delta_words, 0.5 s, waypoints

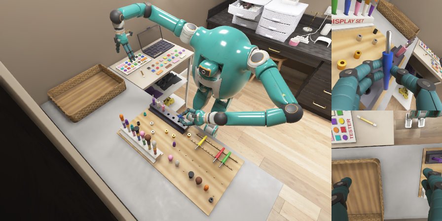R -277 642 1014, 0 100 0, 74 0 -67, 126, tips 0 -75 146, 12 74 147, -12 74 147. L 79 840 654, -81 43 39, 15 -49 86, 9, tips 0 14 145, 12 -14 147, -12 -12 146. Base. Camera 955, -2 76 64, 100 2 0

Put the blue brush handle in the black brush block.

R right 0i500500500m500500500 L left 71 up 5 away 71 tipnear 21 ccw 1 tipleft 25 close 9t500480490i500517493m500515493 B500500500
